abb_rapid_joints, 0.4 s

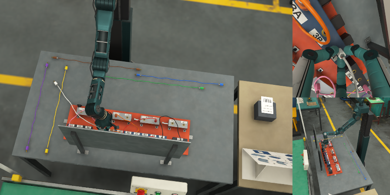R joints 0 43 53 30 -98 59, 645 48 94, 33 -7 -94, 46 -86 22, 13, tips 0 -15 152, 13 7 152, -13 8 152. Torso joints 775. Base. Camera 1169 254 1927, -39 1 -92, -11 99 6
MoveAbsJ [-0.4,43.2,52.8,30.2,-97.7,58.9], vmax, fine, tool0;
g_MoveTo 13.2;
Set_thumb [0.0,-14.6,152.2];
Set_index [12.8,7.4,152.4];
Set_middle [-13.3,7.7,152.2];
Set_torso [775.3];
Set_base [0.0,0.0,0.0];

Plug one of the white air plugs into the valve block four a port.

MoveAbsJ [-0.4,43.1,52.5,30.1,-97.4,58.8], vmax, fine, tool0;
g_MoveTo 26.1;
Set_thumb [0.0,-23.6,152.0];
Set_index [17.6,10.3,152.4];
Set_middle [-18.8,10.6,152.2];
